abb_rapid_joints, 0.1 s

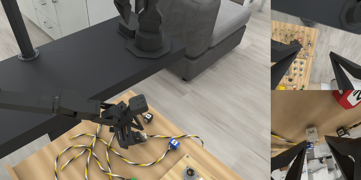R joints 57 53 53 7 31 -10, 436 122 859, 32 60 -73, -88 47 0, 42. L joints 49 -4 74 0 109 49, 269 226 1162, 1 -1 -100, 0 100 -1, 66. Camera 770 -185 1539, -53 44 -72, 62 78 1
T_ROB_R: MoveAbsJ [56.5,53.0,53.4,7.1,31.2,-10.5], vmax, fine, tool0;
T_ROB_R: g_MoveTo 42.4;
T_ROB_L: MoveAbsJ [49.5,-4.3,74.4,0.0,109.3,49.3], vmax, fine, tool0;
T_ROB_L: g_MoveTo 66.0;

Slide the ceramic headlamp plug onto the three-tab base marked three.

T_ROB_R: MoveAbsJ [56.3,52.9,55.2,9.9,29.4,-14.2], vmax, fine, tool0;
